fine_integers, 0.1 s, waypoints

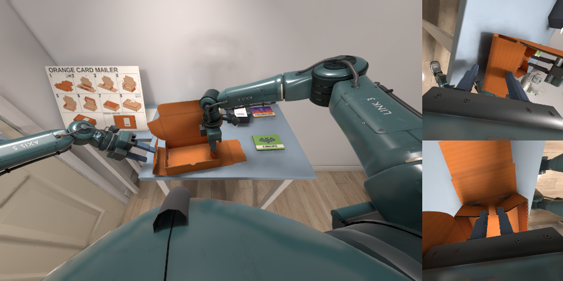R 469 -94 59, -7 -1 -100, -100 -1 7, 22. L 472 164 66, -1 -70 -72, 0 -72 70, 58. Base. Head -11 49. Camera 105 -15 518, 65 -13 -75, -20 -98 0
46868,-9435,5881,21886,-21694,-623,2225,47160,16385,6646,23686,-101,-81,5805,0,0,0,-1995,8488

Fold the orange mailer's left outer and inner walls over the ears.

46707,-9606,5260,21832,-21630,-653,2322,47495,13539,6062,24243,21,191,5813,39,-52,7,-2016,8472
